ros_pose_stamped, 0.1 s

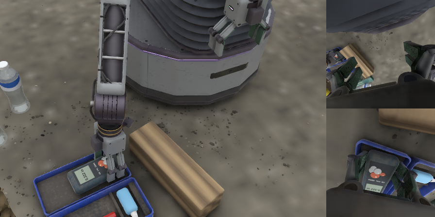R 369 -438 31, 8 -13 -99, 99 13 6, 72. L 346 -58 333, 0 0 -100, 0 100 0, 112. Camera 875 -546 853, -58 32 -75, 43 90 4
right_pose: {position: {x: 0.3689, y: -0.4378, z: 0.0312}, orientation: {x: 0.661, y: 0.747, z: -0.022, w: 0.072}}
right_gripper: {position: 0.0722}
left_pose: {position: {x: 0.3459, y: -0.0579, z: 0.3333}, orientation: {x: 0.000, y: -1.000, z: -0.001, w: 0.001}}
left_gripper: {position: 0.1120}

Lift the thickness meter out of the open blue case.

right_pose: {position: {x: 0.3691, y: -0.4379, z: 0.0331}, orientation: {x: 0.661, y: 0.747, z: -0.022, w: 0.073}}
right_gripper: {position: 0.0617}
left_pose: {position: {x: 0.3459, y: -0.0580, z: 0.3334}, orientation: {x: 0.000, y: -1.000, z: 0.000, w: 0.000}}
